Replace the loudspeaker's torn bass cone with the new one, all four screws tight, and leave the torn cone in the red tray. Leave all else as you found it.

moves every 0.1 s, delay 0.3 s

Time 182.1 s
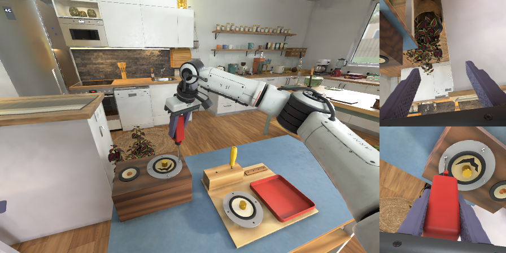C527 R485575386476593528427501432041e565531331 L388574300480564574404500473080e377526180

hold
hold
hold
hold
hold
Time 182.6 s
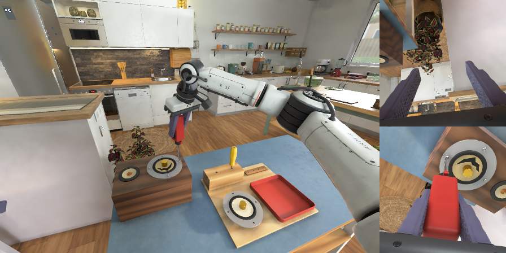C527 R485575386475593528427501432041e565531331 L388575300480564574404500473080e377526180

hold
hold
hold
hold
hold
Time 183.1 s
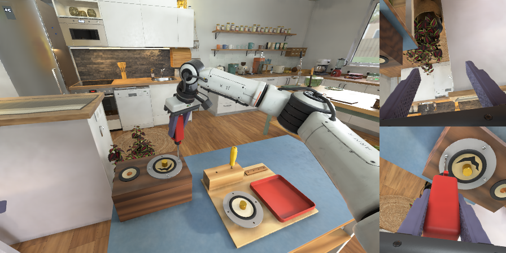C527 R485575385475593527427500432041e565531331 L388575300480564574404500473080e377526180

hold
hold
hold
hold
hold
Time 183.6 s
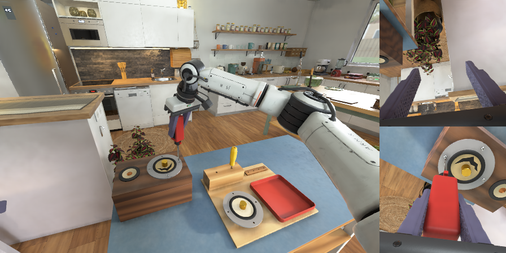C527 R485575385476593527427500432041e564531331 L388574300480564574404500473080e377526180

hold
hold
hold
hold
hold
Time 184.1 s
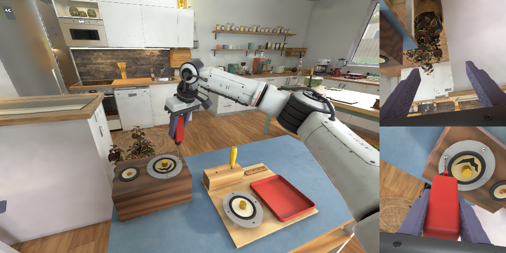C527 R485575386476593528427501432041e565531331 L388574300480564574404500473080e377526180

hold
hold
hold
hold
hold
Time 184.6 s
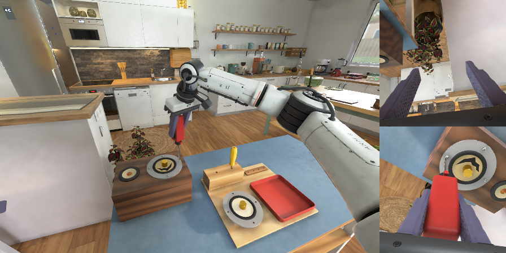C527 R485575386475593528427501432041e565531331 L388575300480564574404500473080e377526180

hold
hold
R500513502
R499509504
R497502502
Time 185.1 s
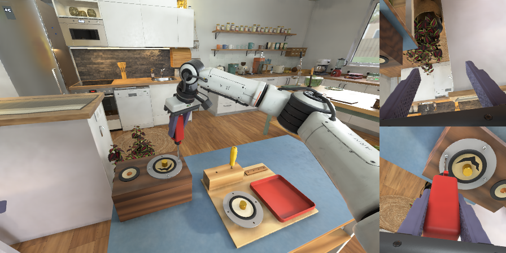C527 R485575385475593527427500432041e565531331 L388575300480564574404500473080e377526180

R497494501
R488488506500503501500
R477484512500506500500
R463490517500509499500
R457497521501511500500
